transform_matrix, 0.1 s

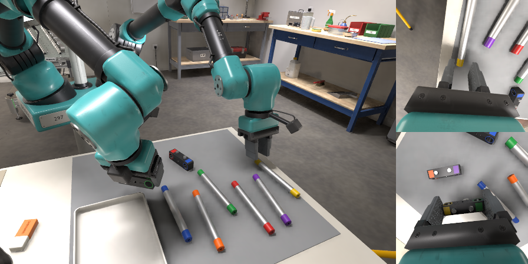R 717 -158 67, -26 37 -89, 82 57 0, 80. L 819 146 40, 20 -5 -98, -26 -96 0, 31. Camera 1088 -352 398, -62 61 -49, 69 72 4
right matrix: -0.505 0.824 -0.258 0.717 0.735 0.567 0.373 -0.158 0.453 -0.001 -0.891 0.067; gripper: 0.080
left matrix: 0.944 -0.263 0.199 0.819 -0.257 -0.965 -0.054 0.146 0.207 0.000 -0.978 0.040; gripper: 0.031

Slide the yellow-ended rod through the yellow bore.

right matrix: -0.505 0.824 -0.258 0.717 0.735 0.567 0.373 -0.158 0.454 -0.001 -0.891 0.067; gripper: 0.070
left matrix: 0.941 -0.275 0.198 0.834 -0.269 -0.961 -0.057 0.145 0.206 0.000 -0.979 0.021
